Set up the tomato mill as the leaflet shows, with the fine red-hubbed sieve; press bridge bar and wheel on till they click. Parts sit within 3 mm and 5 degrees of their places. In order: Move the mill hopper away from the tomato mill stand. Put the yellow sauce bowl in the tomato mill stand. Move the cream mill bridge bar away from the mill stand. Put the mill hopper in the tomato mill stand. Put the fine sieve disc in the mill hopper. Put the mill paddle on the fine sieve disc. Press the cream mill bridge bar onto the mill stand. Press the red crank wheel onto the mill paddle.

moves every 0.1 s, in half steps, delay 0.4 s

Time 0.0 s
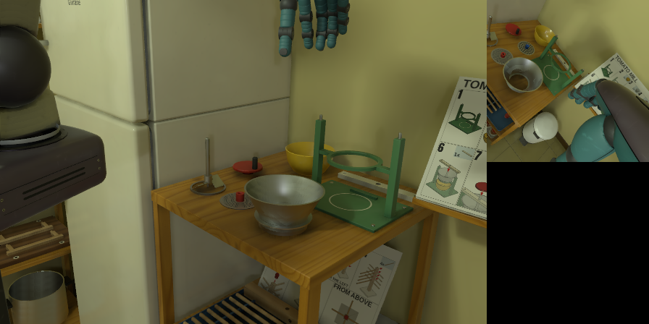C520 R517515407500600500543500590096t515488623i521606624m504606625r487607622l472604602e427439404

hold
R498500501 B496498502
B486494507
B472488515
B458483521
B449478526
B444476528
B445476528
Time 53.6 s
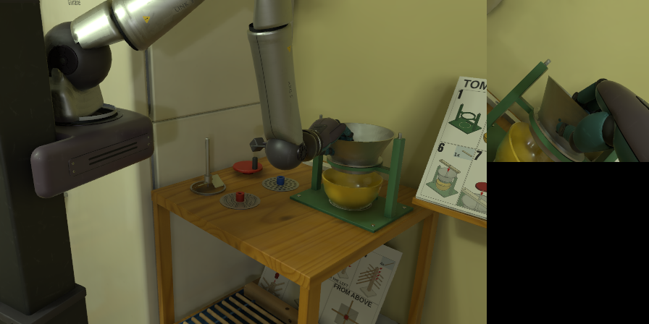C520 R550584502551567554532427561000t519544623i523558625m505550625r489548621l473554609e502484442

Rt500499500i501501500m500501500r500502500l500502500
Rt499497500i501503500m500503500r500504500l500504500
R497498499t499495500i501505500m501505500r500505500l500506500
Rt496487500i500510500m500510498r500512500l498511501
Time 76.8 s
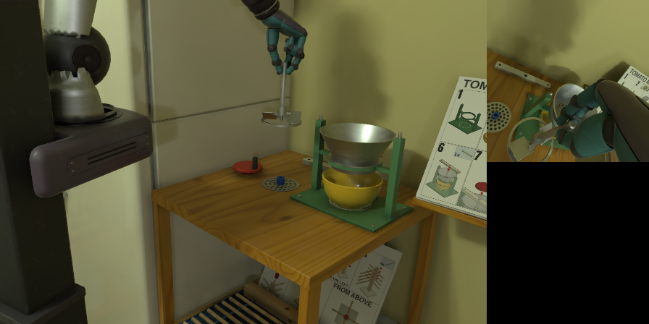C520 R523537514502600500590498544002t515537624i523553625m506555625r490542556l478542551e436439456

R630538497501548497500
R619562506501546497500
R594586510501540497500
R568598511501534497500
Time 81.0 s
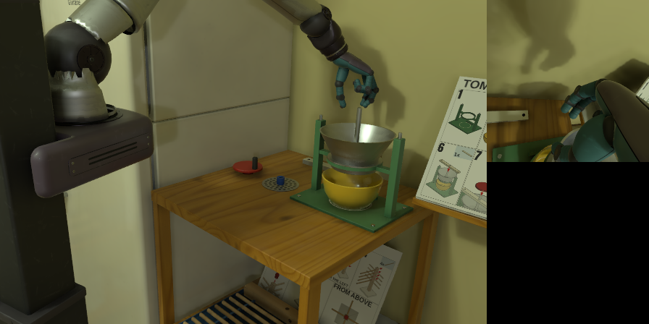C520 R569564542504600496598497519042t515518624i524575625m506575625r490540566l479539560e474471494

R491628554497458499500
R492620552497464499500
R493606547497468499500
R495582537500476500500
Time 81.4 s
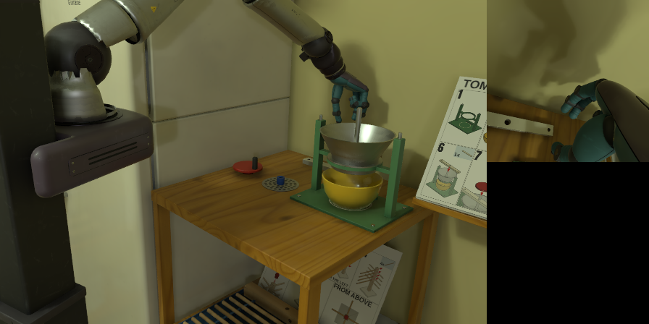C520 R570579556504600495590499544042t515518624i524576625m506575625r490540566l479539560e483483496

R496560526500482500500
R498534514
hold
hold
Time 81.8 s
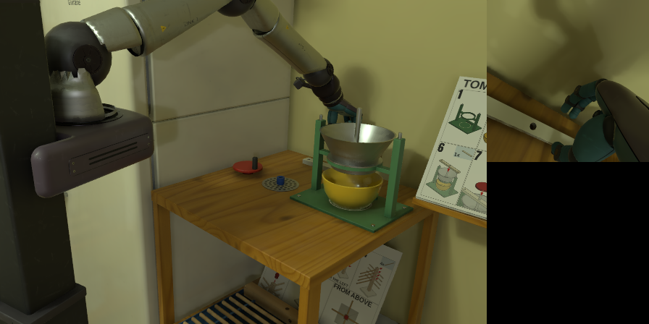C520 R569598565505600494578500562042t515518624i524576625m506575625r490540566l479539560e491499498

hold
hold
hold
hold
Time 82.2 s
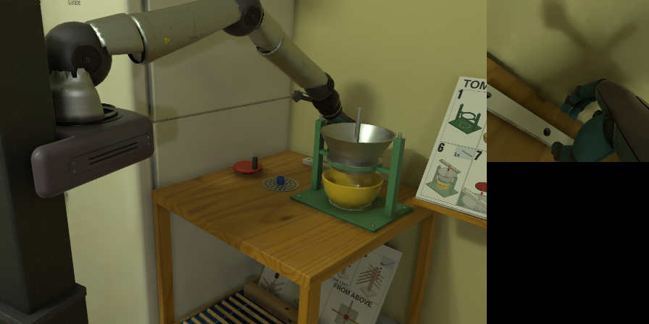C520 R569606569506600494573500568042t515518624i524576625m506575625r490540566l479539560e494507498

R497498499
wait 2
R497514499500498500500
R498532496
R498552496
R500558496
R498556496
R498544496
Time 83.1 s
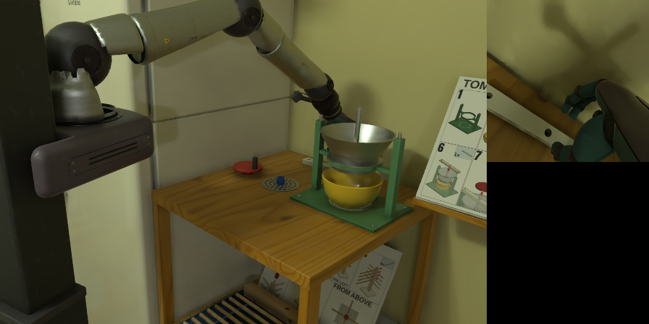C520 R568607569506600494573500568042t515518624i524576625m506575625r490540566l479539560e494508498

R498528496
R499514498
hold
Rt500504500i500496500m500495500
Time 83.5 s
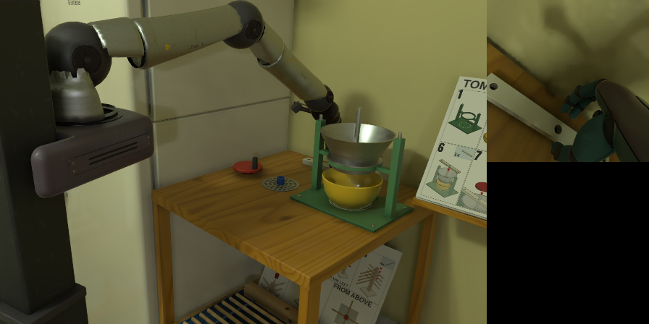C520 R569615568506600494573500569042t515518624i524576625m506575625r490540566l479539560e495514498

hold
Rt500504500i500496500m500495500
Rt500503500i500496500m500495500
Rt500503500i500496500m500495500
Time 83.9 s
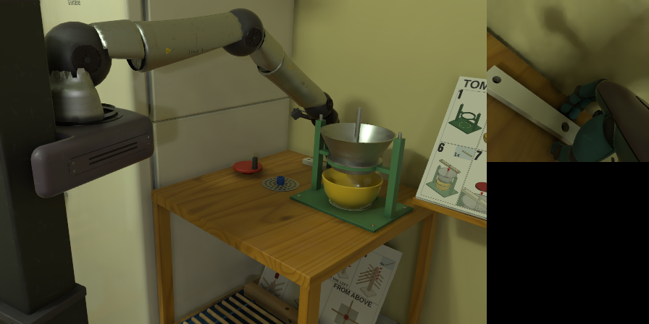C520 R569619568506600494573500569042t515518624i524576625m506575625r490540566l479539560e495518499

Rt500503500i500496500m500495500
R497498497500498500500t500503500i500496500m500495500
Rt500501500i500496500m500500499
Rt500499500i500496500m500501499
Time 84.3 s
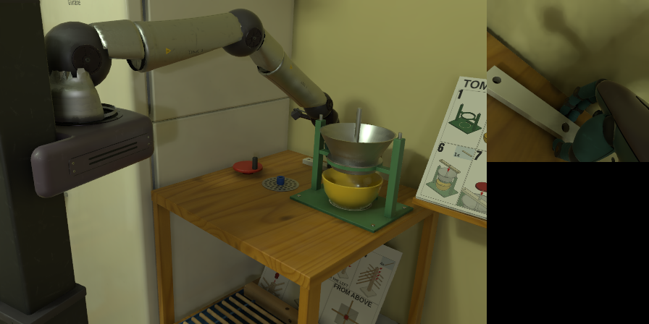C520 R569619568506600494573500569032t515523624i524571625m506569625r490540566l479539560e495518499

Ri500495500m500501500
Rt500504500i499499500m500498500
Rt501510498i499498499m500495499r500500498l500500498
Rt501515497i499496498m500493498r500500497
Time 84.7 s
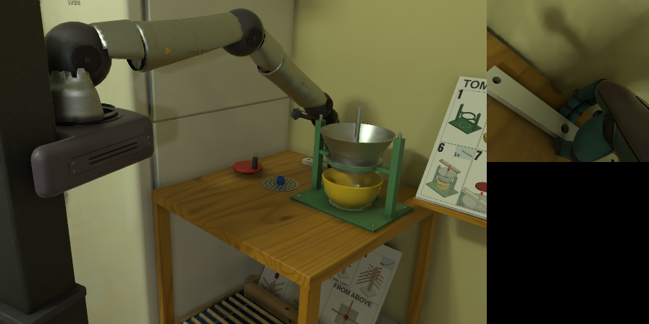C520 R569619568506600494572500569026t515524624i524566625m506565626r490540566l479539560e495517498

Rl501500497
R499496498i499494498r500500497
R499482498r500500497l501501497
R499468498m499493498
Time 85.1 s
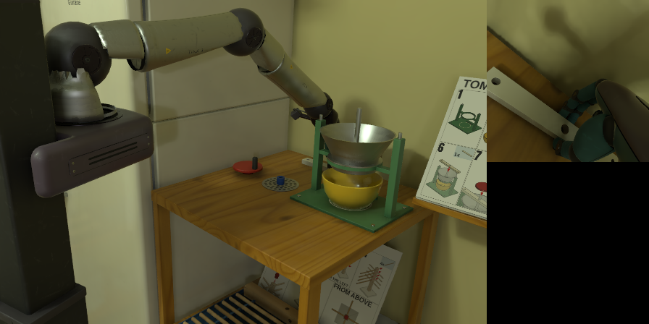C520 R568619568506600494572500569025t515525624i523565625m506565625r490540565l479539559e495517498

R500456500r500500497l500500498
R499454498i500494499l500500498
R497466499r499501497l500500498
hold
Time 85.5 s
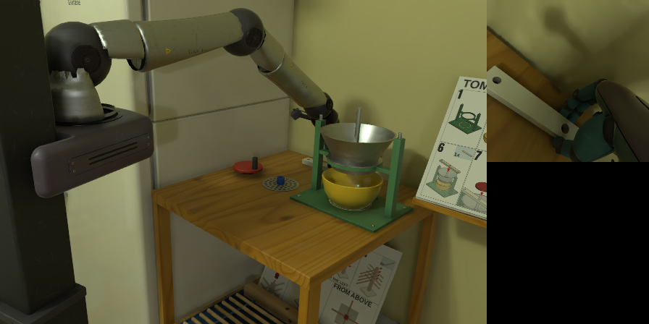C520 R568619568506600494572500569024t515526624i523565625m507565625r491540561l480539556e495517498

Rl500501499
hold
Rr500501499l500501499
hold
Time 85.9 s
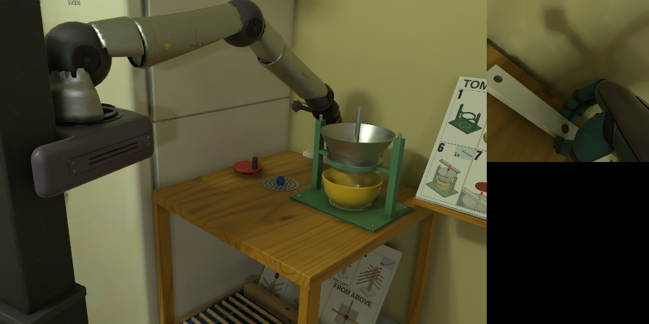C520 R569612568506600494572500569023t515526624i524565625m506564625r490540558l479540553e495512498

R498494496
R499482492r500502499l500501499
R498466486
R499440474
R500418465500498500500e505428463
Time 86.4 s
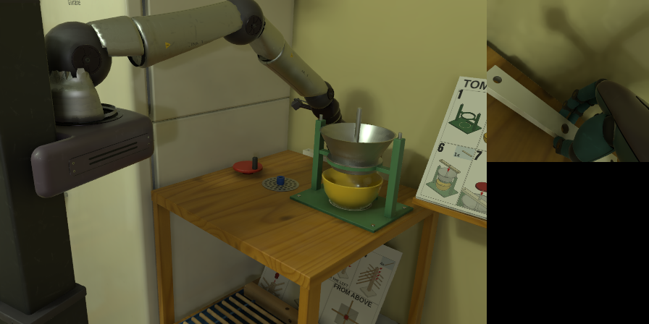C520 R569612568506600494572500569023t515526624i524564625m506564625r490541556l478541551e495511498

R505392456e504412450
R507376453498496501500e502410442
R510366449e497410440
R512364449e494414437
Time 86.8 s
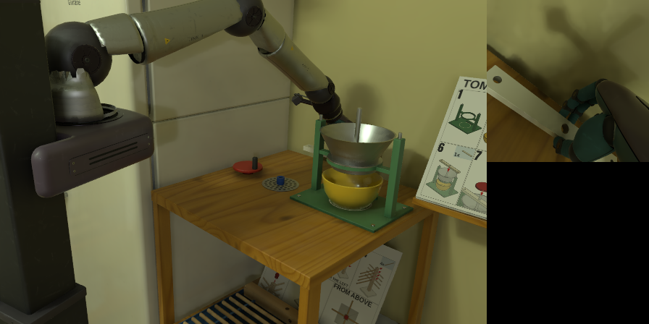C520 R569606566506600494572500569023t515526624i524564625m506564625r490543556l478542550e495507496

R512366444498498501500e491420436
R512368438e488424433
R511374427e486426430
R506380416e482426425
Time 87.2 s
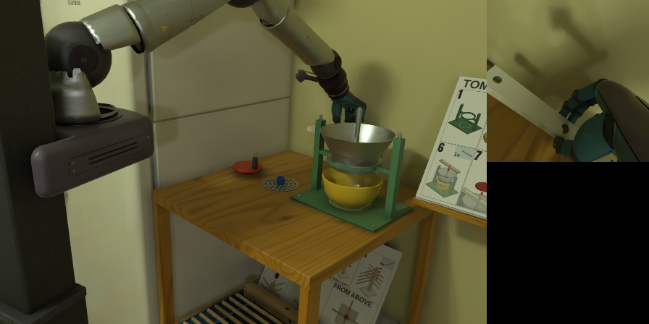C520 R570587559506600494571500571023t515526624i524564625m506564625r490543556l478542550e495493488

R500394402498500501500e477428418
R494410389e472430414
R486434375498502501500e469434411
R477456370e464438411
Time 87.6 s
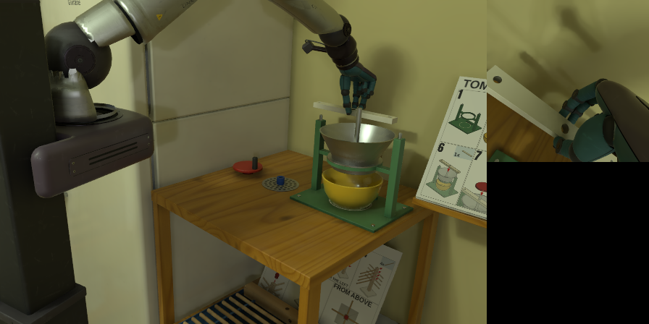C520 R572567549506600493570501571023t515526624i524564625m506564625r490543556l478542550e493479477

R470478375498504501500e465448417
R469494387e470458428
R473504411
R479510435
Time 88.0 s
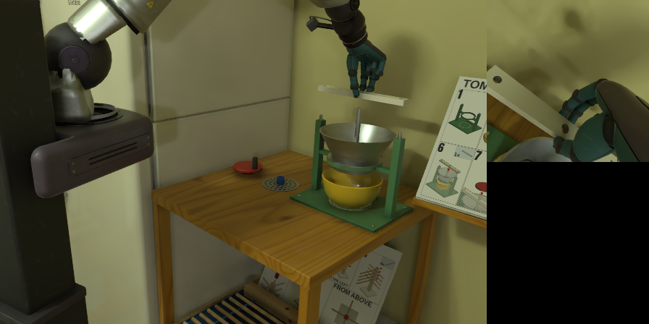C520 R571554532506600493571501571023t515526624i524564625m506564625r490543556l478542550e489468464

R485508463
hold
hold
hold
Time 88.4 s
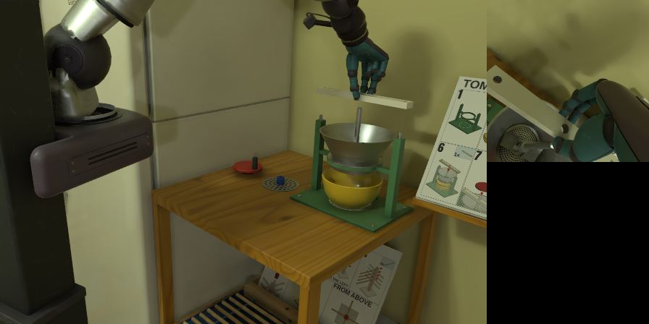C520 R567553515506599492572501570023t515526624i524564625m506564625r490543556l478542550e483460452

hold
R497506497502500499500
R497516497503500497500
R497528497
R499536498
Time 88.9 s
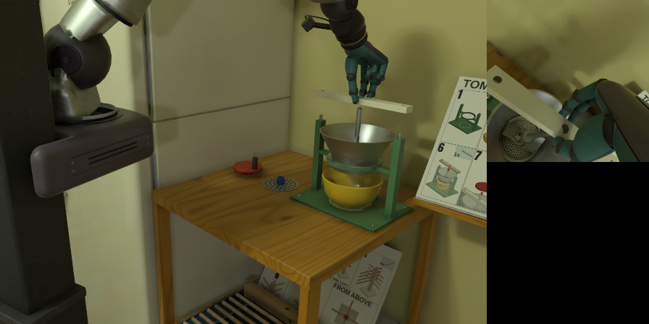C520 R566554511506599492572502570023t515526624i524564625m506564625r490543556l478542550e482459449

R497542499502500499500
R497548499
R497544499
R497536499
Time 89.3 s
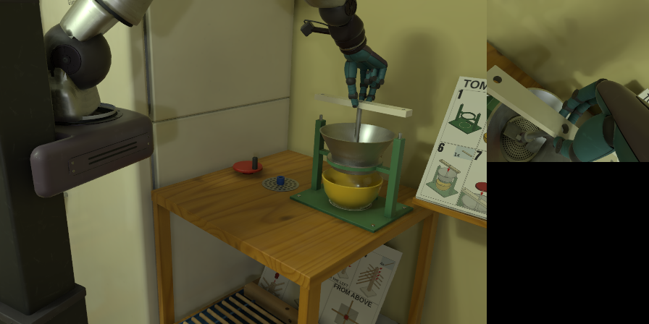C520 R566557511507600493572500570023t515526624i524564625m506564625r490543556l478542550e483459449

R497528499
R497524499
hold
R497506499
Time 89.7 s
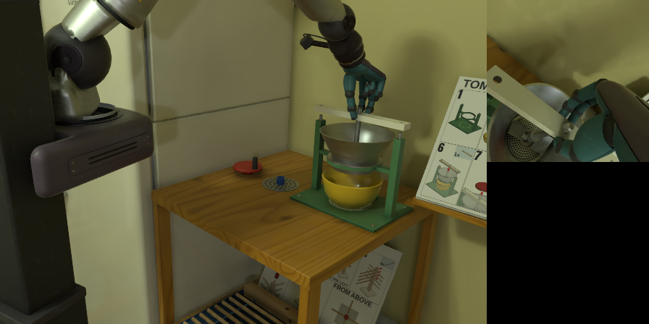C520 R566564511507600493572500570023t515526624i524564625m506564625r490543556l478542550e486462450

hold
hold
hold
R497506499t500517495i499492497m500492496r500500501l500500501
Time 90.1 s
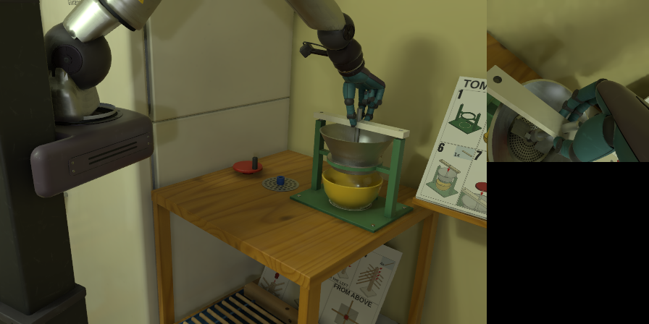C520 R566568511507600493572500570023t515526624i524564625m506564625r490543556l478542550e487464451

R497514499t502531489i498485495m500485493r500499502l501499502
R497522499t505543479i497479491m499479489r500499501l501499501
R497524499
R497530499t505543479i496479492m498479490r499501499
R497536499l500501499
Rt506544479
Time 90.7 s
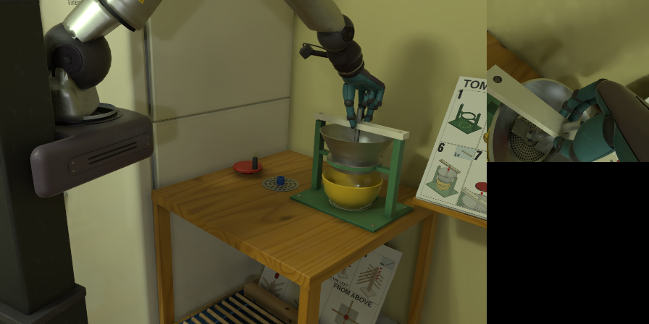C520 R566569511507600493572500570022t515526624i524564625m507564625r490543557l478542551e488464451

hold
R498520496
R498508496
R498496496
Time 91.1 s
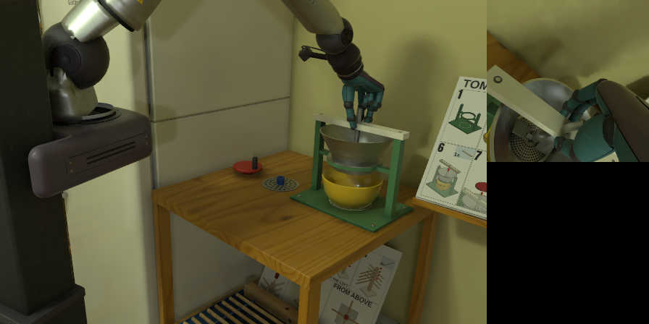C520 R566569512508600494572499569021t514527624i523563625m506563624r490543556l478541551e489465452

R498488496
R498486496
hold
hold
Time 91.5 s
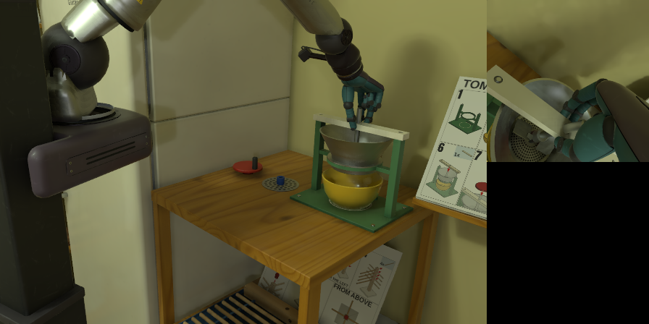C520 R566570512508600494572499570021t514527624i523563625m505563624r489543556l478542551e488465452

Ri497478491m500478489
hold
hold
R496494500
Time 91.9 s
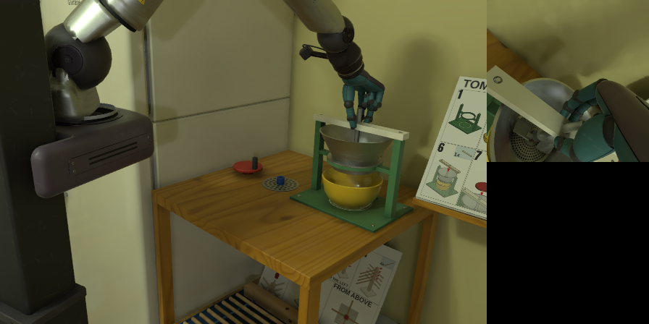C520 R566569512507600493572500570021t515527624i523564625m505564625r489543556l478542551e488464451

R496496500t502534487i499483494m495482492
R496498500t501512497i500494498m498494498
Rt500499500i499501500m501501500
Rt500497500i499503500m503503500
Rt500496500i499505500m502505500
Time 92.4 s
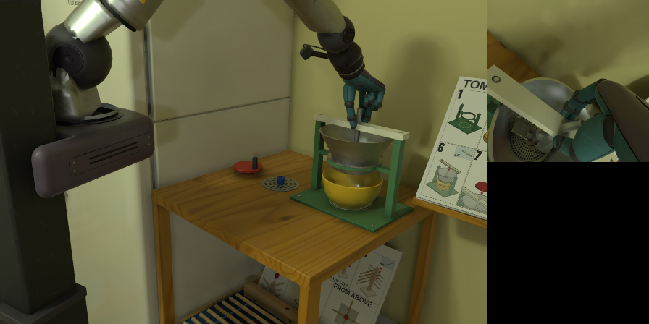C520 R566569511507600493572500570021t516527624i522564625m510563625r489543556l478542551e488464451

Rt500494500i500508500m500508500r500498503l501498502
Rt500496500i500505500m499506500r500499503l500499503
R497500499t499499500m498503500r500498506l501498505
R497496499t499497500i500505500m498504500r500500504l500499503
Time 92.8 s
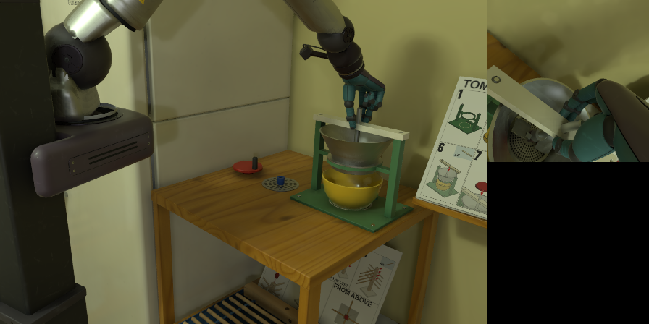C520 R566569511507600494572499570026t516524625i523566625m510566625r489543556l478542551e488464451

R497484499m498505500r500500504
R497468499t500497500i501504500m498504500r500500502l500500502
R497444499r500500502
R496428500t500495500i500505500m499505500r500500502
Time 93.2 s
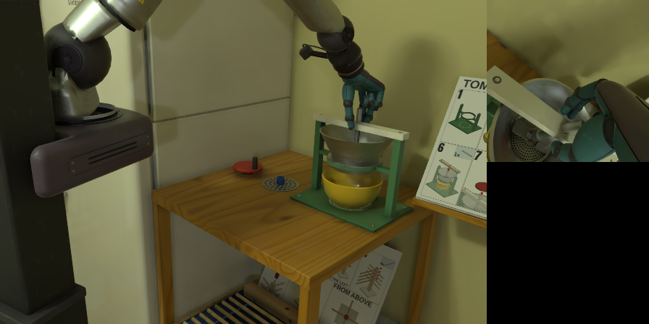C520 R566569511507600493572500570038t516520625i523572625m509573625r490541560l478540554e488464451

R491428504t500483500i500516500m500516500l501500502
R482442513500496500500t500473499i500523501m500527500r500499501
R463466530501492502500t500478498i500518500m500522500
R443484550501486502500t500488498i500511498m500512499
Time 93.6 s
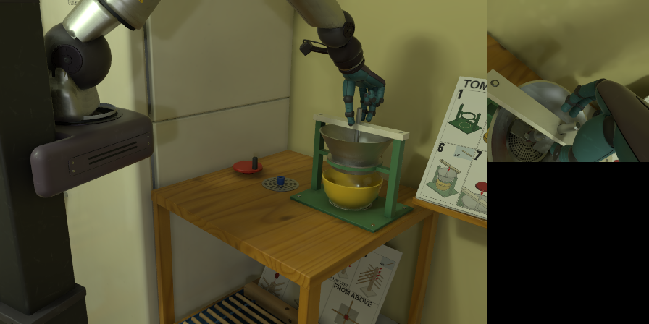C520 R566565511507600493572500570046t515517625i524577625m507577625r490541564l478540557e486463450

R423500567502482504500i500505498
R407508581503478503500
R399516587504476505500
R394526587504474505500
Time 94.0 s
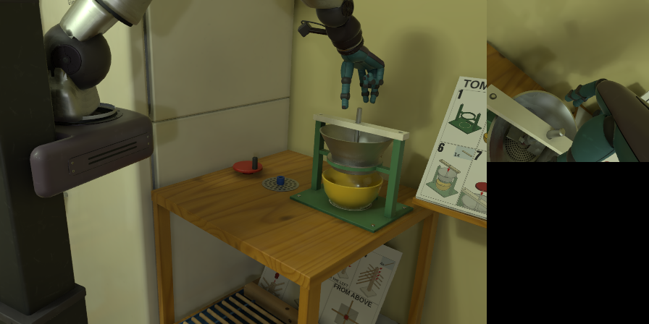C520 R564555513507600494571499571095t515492624i524601626m506603626r490540566l479539559e482459449

R395538584504474505500
R399550583504474505500
R403564576504474505500
R407576570502476505500
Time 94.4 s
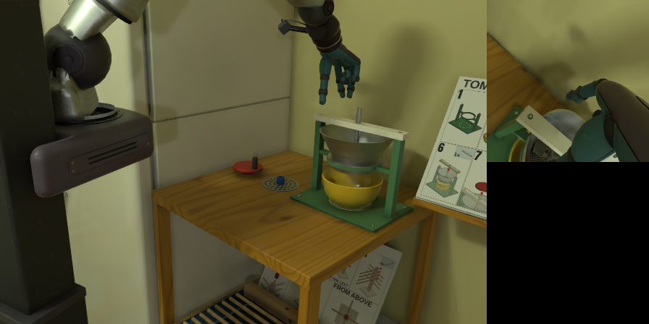C520 R551556525506600496563500578096t515488623i524602626m506606625r490540566l479539559e480457452

R412586563502478505500
R415592560504480505500
R417596559503484503500
R417596559503486503500
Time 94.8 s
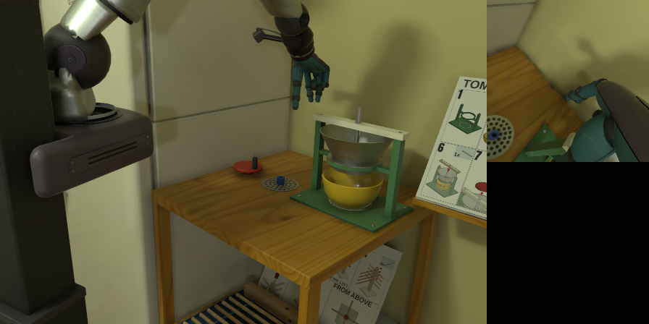C520 R536564539504600498551500586096t515488623i524602626m506606625r490540566l479539559e481458458

R415594560
R416590562
R421580558
R430570553
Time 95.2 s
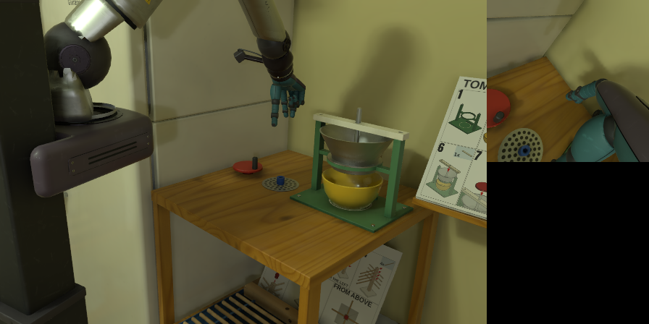C520 R522578549501600500541499591096t515488623i524602626m506606625r490540566l479539559e485464466

R445552542
R458538530
R475522518
hold
